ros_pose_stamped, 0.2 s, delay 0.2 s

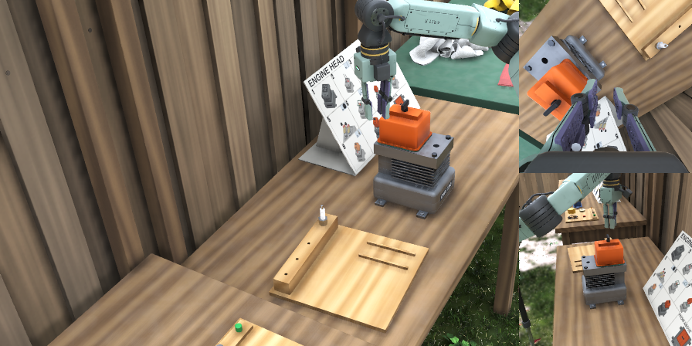R 649 152 287, 0 0 -100, 28 96 0, 24. Base. Camera -441 1065 1088, 73 -39 -56, -53 -84 -11
pose: {position: {x: 0.6486, y: 0.1517, z: 0.2872}, orientation: {x: -0.141, y: -0.990, z: 0.002, w: 0.002}}
gripper: {position: 0.0242}
base: {forward: 0.0000, left: 0.0000, turn_left: 0.000}

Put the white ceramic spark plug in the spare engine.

pose: {position: {x: 0.6398, y: 0.2479, z: 0.2284}, orientation: {x: 0.327, y: -0.945, z: -0.002, w: 0.001}}
base: {forward: -0.0001, left: 0.0000, turn_left: 0.000}
